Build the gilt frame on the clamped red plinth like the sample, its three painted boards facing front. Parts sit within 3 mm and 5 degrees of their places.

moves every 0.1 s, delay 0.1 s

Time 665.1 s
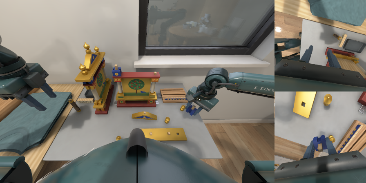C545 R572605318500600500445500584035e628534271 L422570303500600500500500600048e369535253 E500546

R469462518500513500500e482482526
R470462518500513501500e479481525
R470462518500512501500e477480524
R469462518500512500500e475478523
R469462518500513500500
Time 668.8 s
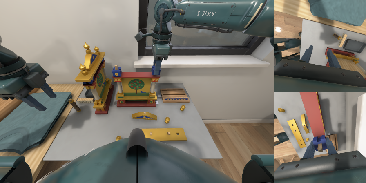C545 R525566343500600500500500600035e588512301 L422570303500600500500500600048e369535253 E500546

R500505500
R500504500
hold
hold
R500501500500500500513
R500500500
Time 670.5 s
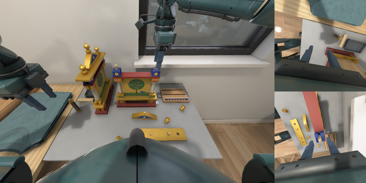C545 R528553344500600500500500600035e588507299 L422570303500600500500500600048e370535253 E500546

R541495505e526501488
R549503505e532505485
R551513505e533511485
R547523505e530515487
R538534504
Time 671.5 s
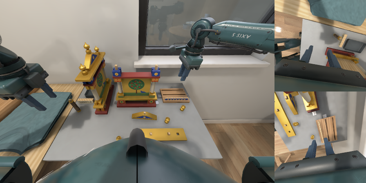C545 R562583347500600500500500600026e611524290 L422570303500600500500500600048e369535253 E500546

R500545500e500514504
R500536500
R500527500
R500519501
R499509501
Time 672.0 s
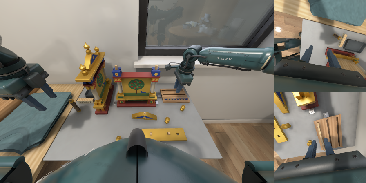C545 R562602347500600500500500600026e611531292 L422571303500600500500500600048e369535253 E500546

R500502500
hold
hold
hold
R500509500
R499519500
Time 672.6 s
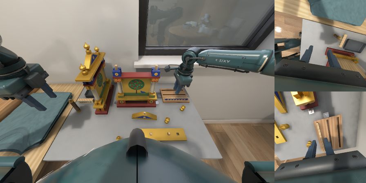C545 R562603347500600500500500600026e611532292 L422571303500600500500500600048e369535253 E500546

R499526500
R499529500
R499528500
R499523500
R500516500
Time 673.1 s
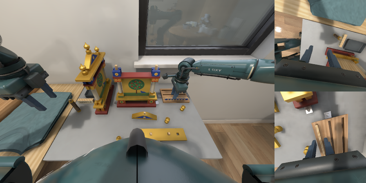C545 R562617347500600500500500600026e610538294 L422571303500600500500500600048e369535253 E500546

R500512499
R500506500
R500502500
hold
R500500500500500500474
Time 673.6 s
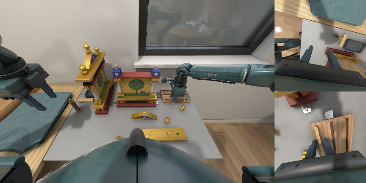C545 R562621347500600500500500600026e609539295 L422571303500600500500500600048e369535253 E500546

hold
hold
hold
hold
hold
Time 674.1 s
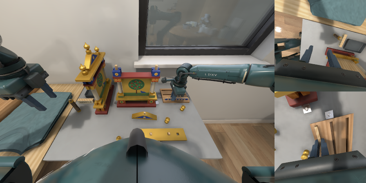C545 R562621347500600500500500600007e609539295 L422571303500600500500500600048e369535253 E500546

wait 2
R500498500
R500495500
R500493500
R500492500
R500491500e499491500
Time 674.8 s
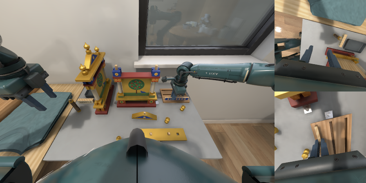C545 R562618347500600500500500600007e610538294 L422571303500600500500500600048e369535253 E500546

R500488500e500491499 Le500498499
R500474500
R500459500
R499451499
R499447499
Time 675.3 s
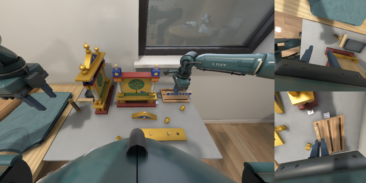C545 R561602347500600500500500600007e611530292 L422570303500600500500500600048e369534252 E500546

R500446500
R500446500e499477495
R499447499e497476495
R496447498
R491449494
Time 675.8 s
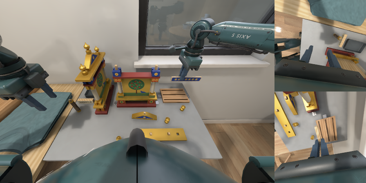C545 R561572346500600500500500600007e610519289 L422570303500600499500501600048e369534252 E500546

R486451490
R477459484
R468468479
R460481475e485483503
R456492474e482485505
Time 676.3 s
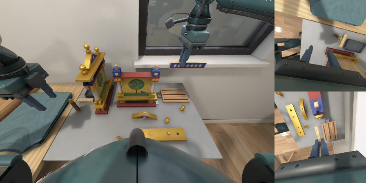C545 R547553337500600500500500600007e604509290 L422570303500600500500500600048e369534252 E500546

R452498477e477488509
R450500483e471490513
R448500489e465491515
R447500495e460492516
R448500501e456494515
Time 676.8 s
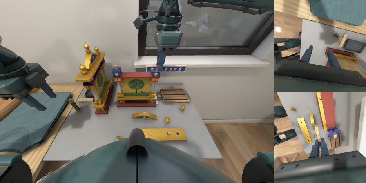C545 R519552329501600500500500600007e587503297 L422570303500600500500500600048e369534252 E500546

R450500505e455497513
R455500507e459500510
R463500507e465501506
R474501506e474501503
R483500505
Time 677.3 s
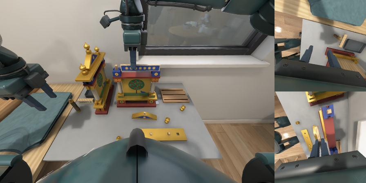C545 R498552332500600500500500600007e566502302 L422570303500600500500500600048e370534252 E500546

R492500503
R498500500
hold
hold
hold
R501500510500500499500
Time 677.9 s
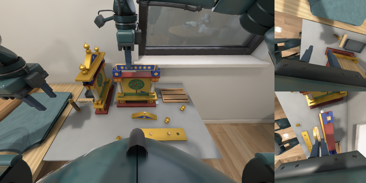C545 R495552333500600500500500600007e564503302 L422570303500600500500500600048e369534252 E500546

R501501519500500498500
R501504522500500497500
R501505520501500497500
R501507513500500498500
R501507507500500498500
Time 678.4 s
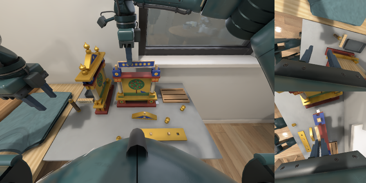C545 R496554342504600500500500600007e558506304 L422570303500600500500500600048e369534252 E500546

R500504503
hold
hold
hold
R501501500
R501502500
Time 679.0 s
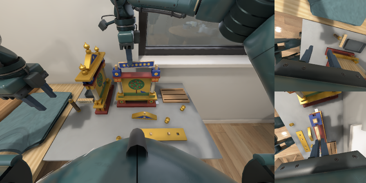C545 R496555343505600500500500600007e557506304 L422570303500600500500500600048e370534252 E500546

R500503500
R500504500
R500505500
R500505500
R499503500
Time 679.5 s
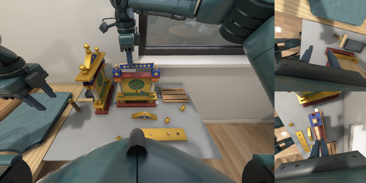C545 R496557343505600500500500600007e558507305 L422570303500600500500500600048e369534252 E500546

R498501500500500501500
R498501500500500502500
R499502500500500503500
R500502500500500503500
R501502500500500503500
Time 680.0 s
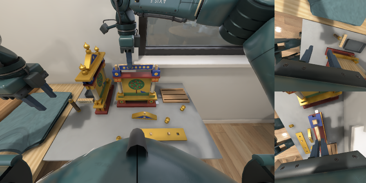C545 R496559343502600500500500600007e559508305 L422570303500600500500500600048e369534252 E500546

R501502500
R501503500
hold
hold
hold
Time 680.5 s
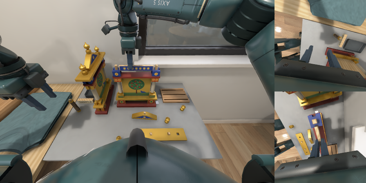C545 R496559343500600500500500600007e561508305 L422570303500600500500500600048e369534252 E500546

R500507500
R500513500
R500513500
R500509500
R501505500
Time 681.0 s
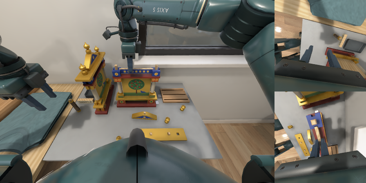C545 R496564343500600500500500600007e561510306 L422570303500600500500500600048e369534252 E500546

hold
hold
hold
R500501500500500500513
hold
R500500500
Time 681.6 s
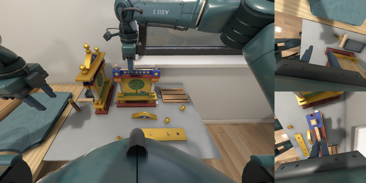C545 R496565343500600500500500600017e562511306 L422570303500600500500500600048e369534252 E500546

hold
hold
hold
R500489500
R500479498500500500540
R500474489500500500540
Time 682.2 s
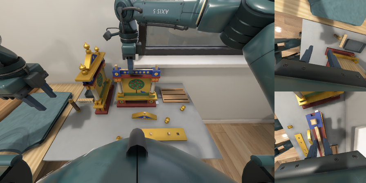C545 R496562343500600500500500600020e561509305 L422570303500600500500500600048e369534252 E500546

R500477480500500500540
R504490470500500500540
R508506464500500500534e523491494
R515521463e529496495
R521531464
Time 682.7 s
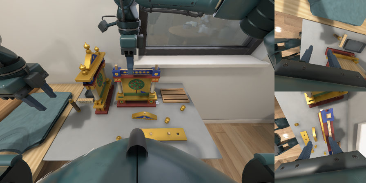C545 R498557329500600501500499600064e571504302 L422570303500600500500500600048e369534252 E500546

R525537468
R526539471
R526539472
R527539472
R527539473e524512496
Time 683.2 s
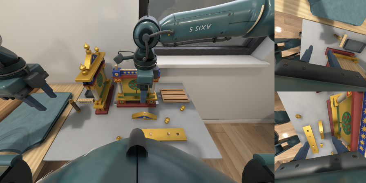C545 R512577312500600501500499600076e587510301 L422571303500600500500500600048e369534252 E500546

R527540474e522513496
R527539474e521514496
R526538475e519515496
R523534478
R519528481
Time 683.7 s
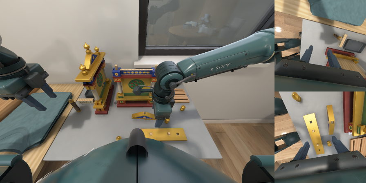C545 R526598298500600500500500600076e598517298 L422570303500600500500500600048e369534252 E500546

R514520487
R510514491
R505507495
hold
R500500500
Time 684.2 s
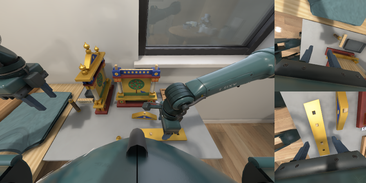C545 R532606292499600500500500600076e601521298 L422570303500600500500500600048e369534252 E500546

hold
hold
R500509500
R500518500
R499526500
R499529499
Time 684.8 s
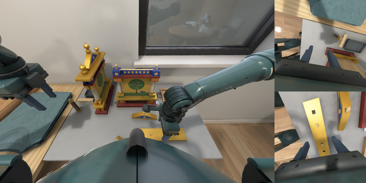C545 R532611292500600500500500600076e599525300 L422570303500600500500500600048e369534252 E500546

R500527499500500499500e490514509
R500522500
R499517500
R500512500
R500506500
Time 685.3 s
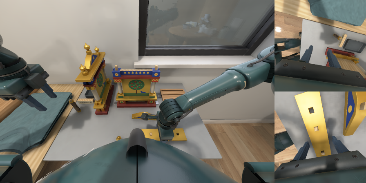C545 R531625292500600500500500600076e596533303 L422571303500600500500500600048e369534252 E500546

hold
hold
R500499500500499500471
hold
R500500500
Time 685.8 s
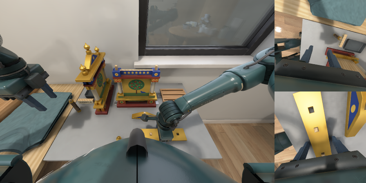C545 R531625292500600500499500600066e596533303 L422571303500600500500500600048e369534252 E500546

hold
hold
hold
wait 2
R499491501
R497481503
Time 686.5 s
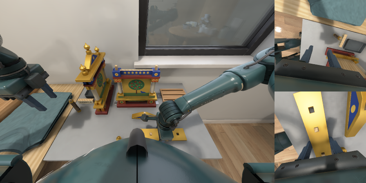C545 R531624292500600500499500600057e596532303 L422571303500600500500500600048e369534252 E500546

R493470507
R489462511500500500500
R486457516e496472495
R484455518e494473495
R482454519e492476496
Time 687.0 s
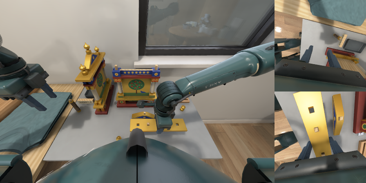C545 R525603299501600500500500600057e595519301 L422570303500600500500500600048e370534252 E500546

R481454520e491479497
R481455520500500501500e489480497
R481456520
R482456520
R482455521
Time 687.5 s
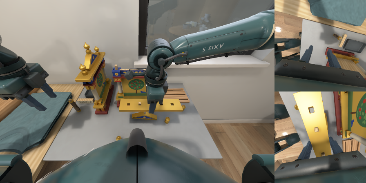C545 R515579310500600500500500600057e589509299 L422570303500600500500500600048e369534252 E500546

R482456522
R482457524
R484460528
R485464533
R487469539
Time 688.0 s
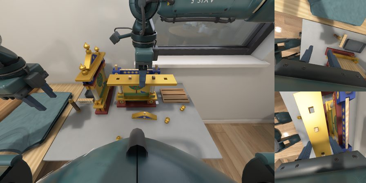C545 R506556324500600500500500600057e577503300 L422570303500600500500500600048e369534252 E500546

R490475544e472496504
R493482546
R495488547
R497494543
R499498537
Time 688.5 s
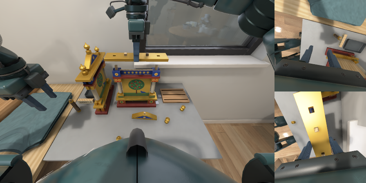C545 R502547348500600499500501600057e561505303 L422571303500600500500500600048e369534252 E500546

R500500527
R501500519
R501500510
hold
hold
